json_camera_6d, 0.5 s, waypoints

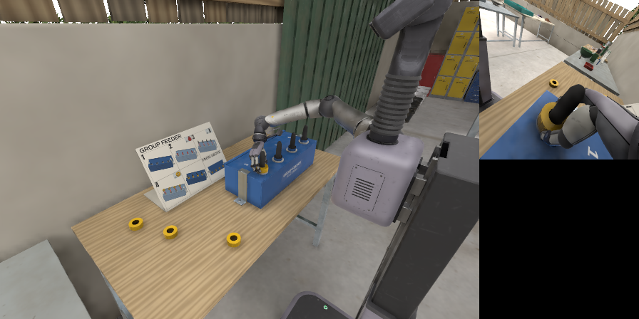R 99 35 1020, 29 92 26, -64 39 -66, 45, tips 12 10 104, 20 68 105, 5 69 105, -8 36 47. Base. Camera 713, 0 -86 -50
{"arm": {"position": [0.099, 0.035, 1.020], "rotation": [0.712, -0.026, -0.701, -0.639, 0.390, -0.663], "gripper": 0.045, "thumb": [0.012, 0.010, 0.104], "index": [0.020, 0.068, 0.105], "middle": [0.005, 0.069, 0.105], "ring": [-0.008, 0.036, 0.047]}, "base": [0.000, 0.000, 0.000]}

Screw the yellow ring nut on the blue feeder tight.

{"arm": {"position": [0.098, 0.019, 1.012], "rotation": [0.694, -0.016, -0.719, -0.662, 0.379, -0.647], "gripper": 0.052, "thumb": [0.011, 0.008, 0.104], "index": [0.021, 0.072, 0.105], "middle": [0.006, 0.073, 0.106], "ring": [-0.008, 0.035, 0.047]}, "base": [0.000, 0.000, 0.000]}
